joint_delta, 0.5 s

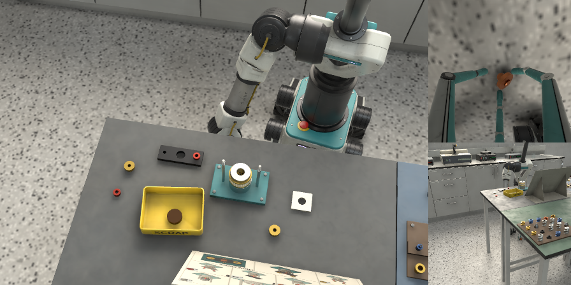R joints 57 17 -121 65 30 -39 -138, 391 -73 30, 0 0 -100, -57 -82 0, 63, tips 0 -38 199, 33 19 199, -33 19 199. Torso joints 66. Base. Camera 1141 -25 2065, -46 -17 -87, -33 94 -1

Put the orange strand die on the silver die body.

R495492499481503509496485t500505500i494497500m505497500
